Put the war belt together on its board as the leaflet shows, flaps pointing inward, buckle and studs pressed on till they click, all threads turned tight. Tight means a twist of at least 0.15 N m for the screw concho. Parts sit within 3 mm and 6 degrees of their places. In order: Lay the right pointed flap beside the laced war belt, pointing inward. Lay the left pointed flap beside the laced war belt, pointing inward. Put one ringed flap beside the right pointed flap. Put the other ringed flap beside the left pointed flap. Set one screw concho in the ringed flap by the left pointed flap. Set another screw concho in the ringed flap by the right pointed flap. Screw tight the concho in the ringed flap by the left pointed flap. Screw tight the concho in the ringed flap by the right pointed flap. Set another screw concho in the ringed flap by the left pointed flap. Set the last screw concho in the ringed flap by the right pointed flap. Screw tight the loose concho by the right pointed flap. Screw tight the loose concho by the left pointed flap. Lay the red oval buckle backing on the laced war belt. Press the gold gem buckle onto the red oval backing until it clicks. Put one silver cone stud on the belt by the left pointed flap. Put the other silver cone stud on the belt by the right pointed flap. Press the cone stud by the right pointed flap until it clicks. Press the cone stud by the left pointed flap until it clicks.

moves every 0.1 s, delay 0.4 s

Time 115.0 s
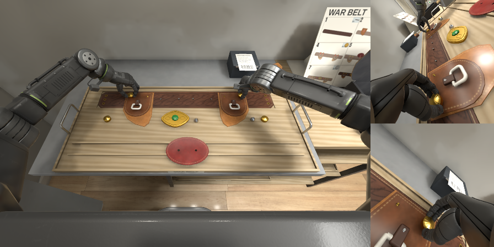C558 R556631370500600500515500599020t512522604i520555605m505555605r491536547l482535543e603571291 L439631370500600500403500475020t513478605i520447606m506445605r491464547l482465543e399579296 E500558

R501500499500516500500 L501499498500516501500
hold
hold
hold
hold
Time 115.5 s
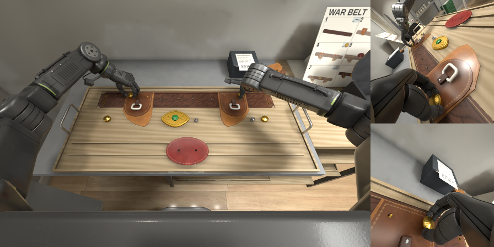C558 R556631370500600500545500589020t512522604i520555605m505555605r491536547l482535543e599574294 L439631370500600500400500507019t513478605i520448606m506446605r491464547l482465543e405576302 E500558

hold
R500499499500499500500t502511497i499494498m500496498 L501499499500499500500t500487497i499505498m500505498
R500499499500497500500t501504499i500498499m500498499 L500499499501497500500t500496499i500502499m500502499e498496500
R500498499498490500500t500499500i500501500m500501500 L500498499503490500500t500501500i500499500m500499500e486495493
R500498499497482500500t500499500i500501500m500501500 L499498499505482499500t500501500i500499500m500499500
R500498499497472500500t499498500i500502500m500502500e511490494 L499498498505472499500t500501500i500498500m500498500
R500498499498463501500t500498500i500502500m500503500 L499498498503463498500t500502500i500498500m500498500
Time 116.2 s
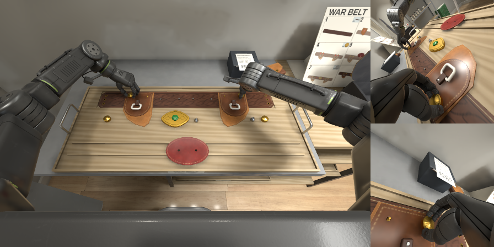C558 R556631370500600500546500589021t512522604i520555605m506555605r491536547l482535543e598574294 L439631370500600500400500508020t513479605i520447605m506446605r491464547l482465543e406575302 E500558

R500499499500457501500t500495500i500505500m500506500r500499501l500500501 L499498498502457498500t500505500i499493500m500494500r500501501l500500501
R500499499500455502500t500494500i500508500m500508500r500499504 L499499498501454497500t500506500i500488500m500490500r500500503l500501503
R501499499500454502500i500506500m500506500r500499503l500498504 L500499498501454497500i499488499r500502505
R501499499500454502500i500503500m500503500r500499506l501497504 L501499499501454496500i500495499m500497500r500501503l501502504
R501498500501454502500r500499504l501499504 L501499499501454496500i500501500
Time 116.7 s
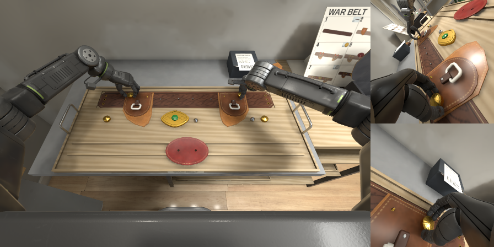C558 R556631370500600496514504599027t512519605i520559605m505559605r491536547l482535543e603570291 L439631370499600505403500475026t513481605i521444606m506442605r491464547l482465543e394574294 E500558

R501498501501454502500r500499504l501500503 L501498499501454496500t500500499r500500502l501501503
R500498501501454503500r500500502 L502498499501454497500
R500498500501454503500 L501498499501454497500
R499498499501453503500l500500501 L501498500502453497500r500500502l500500501
R499499499501453503500 L500498500502453497500
